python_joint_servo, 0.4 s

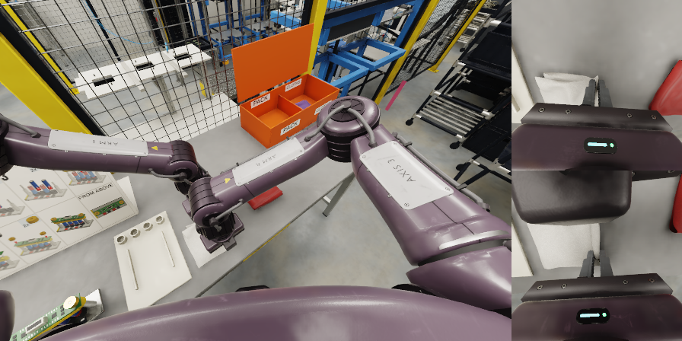R joints 87 -3 -112 103 -69 -14 164, 326 66 17, 11 2 -99, 50 -86 4, 10. L joints 100 30 -128 107 -53 3 14, 412 115 16, -5 -8 -100, 50 -86 4, 6. Torso joints 775. Base. Head -6 53. Camera 129 -7 628, 60 -6 -80, -10 -100 0
right.servo_j([1.527, -0.044, -1.963, 1.797, -1.212, -0.247, 2.869])
right.gripper.move(0.010)
left.servo_j([1.741, 0.515, -2.228, 1.868, -0.919, 0.045, 0.251])
left.gripper.move(0.006)
torso.move(0.775)
base.move(0.000, 0.000, 0.000)
head.move(-0.099, 0.919)

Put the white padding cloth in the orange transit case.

right.servo_j([1.533, -0.070, -1.979, 1.786, -1.204, -0.241, 2.886])
right.gripper.move(0.005)
left.servo_j([1.728, 0.530, -2.227, 1.869, -0.917, 0.029, 0.238])
torso.move(0.776)
